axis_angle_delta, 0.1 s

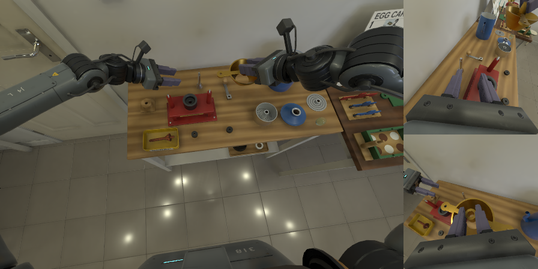R 548 -193 1086, 66 39 -64, 51 -86 0, 23. L 616 44 988, 21 -80 -56, -97 -26 0, 40. Base. Camera 212 -7 1490, 31 -4 -95, -13 -99 0

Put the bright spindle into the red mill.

right position: 0.0 0.0 0.1; rotation: 0.89 0.07 0.45 0.1; gripper: 0.0
left position: 3.5 -2.4 -1.8; rotation: -0.09 0.28 0.96 0.4
base: 0.0 0.0 0.0
